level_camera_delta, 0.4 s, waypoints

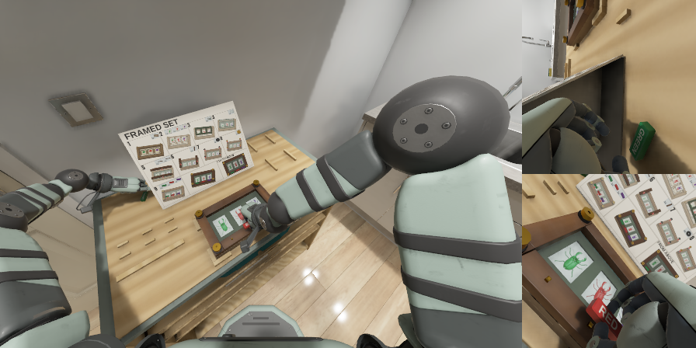R -34 528 265, 0 100 0, -58 0 82, 5, tips 15 26 90, 15 51 91, 5 38 53, -8 36 47. L -475 556 421, -7 89 46, -99 0 -15, 17, tips 14 -19 91, 14 -60 92, 5 -37 62, -8 -34 56. Base. Head 0 47. Camera 1450, 0 73 68, 100 0 0

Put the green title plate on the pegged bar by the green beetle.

R501500501500500500495t501506497i501494497m500500500r500499501 L501499500500500500499t500500500i500501500m500500499r500500499 B500500500
